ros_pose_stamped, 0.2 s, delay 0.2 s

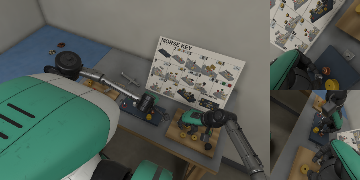R 431 -240 77, 0 0 -100, 23 97 0, 10, tips 16 29 124, 15 65 125, 6 43 74, -10 40 66, -21 39 59. L 489 -38 37, 3 24 -97, -99 11 0, 3, tips 16 -33 124, 17 -58 126, 7 -45 63, -10 -43 56, -22 -42 51. Base. Camera -45 -220 849, 58 28 -77, 44 -90 1
right_pose: {position: {x: 0.4305, y: -0.2398, z: 0.0772}, orientation: {x: 0.117, y: 0.993, z: -0.001, w: 0.001}}
right_gripper: {position: 0.0105}
right_thumb: {thumb_x: 0.0156, thumb_y: 0.0288, thumb_z: 0.1238}
right_index: {index_x: 0.0155, index_y: 0.0654, index_z: 0.1253}
right_middle: {middle_x: 0.0061, middle_y: 0.0432, middle_z: 0.0741}
right_ring: {ring_x: -0.0101, ring_y: 0.0403, ring_z: 0.0659}
right_little: {little_x: -0.0215, little_y: 0.0393, little_z: 0.0592}
left_pose: {position: {x: 0.4892, y: -0.0375, z: 0.0367}, orientation: {x: -0.660, y: 0.741, z: 0.082, w: 0.092}}
left_gripper: {position: 0.0034}
left_thumb: {thumb_x: 0.0158, thumb_y: -0.0328, thumb_z: 0.1238}
left_index: {index_x: 0.0171, index_y: -0.0576, index_z: 0.1256}
left_middle: {middle_x: 0.0067, middle_y: -0.0448, middle_z: 0.0629}
left_ring: {ring_x: -0.0100, ring_y: -0.0430, ring_z: 0.0555}
left_little: {little_x: -0.0217, little_y: -0.0418, little_z: 0.0509}
base: {forward: 0.0000, left: 0.0000, turn_left: 0.000}

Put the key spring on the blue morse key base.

right_pose: {position: {x: 0.4307, y: -0.2397, z: 0.0770}, orientation: {x: 0.117, y: 0.993, z: -0.001, w: 0.001}}
right_gripper: {position: 0.0106}
right_thumb: {thumb_x: 0.0154, thumb_y: 0.0286, thumb_z: 0.1239}
right_index: {index_x: 0.0154, index_y: 0.0650, index_z: 0.1249}
right_middle: {middle_x: 0.0060, middle_y: 0.0433, middle_z: 0.0743}
right_ring: {ring_x: -0.0102, ring_y: 0.0403, ring_z: 0.0651}
right_little: {little_x: -0.0212, little_y: 0.0391, little_z: 0.0587}
left_pose: {position: {x: 0.4894, y: -0.0375, z: 0.0363}, orientation: {x: -0.660, y: 0.741, z: 0.083, w: 0.092}}
left_gripper: {position: 0.0086}
left_thumb: {thumb_x: 0.0156, thumb_y: -0.0288, thumb_z: 0.1238}
left_index: {index_x: 0.0172, index_y: -0.0615, index_z: 0.1257}
left_middle: {middle_x: 0.0067, middle_y: -0.0448, middle_z: 0.0628}
left_ring: {ring_x: -0.0102, ring_y: -0.0434, ring_z: 0.0554}
left_little: {little_x: -0.0213, little_y: -0.0418, little_z: 0.0510}
base: {forward: 0.0001, left: 0.0002, turn_left: 0.000}
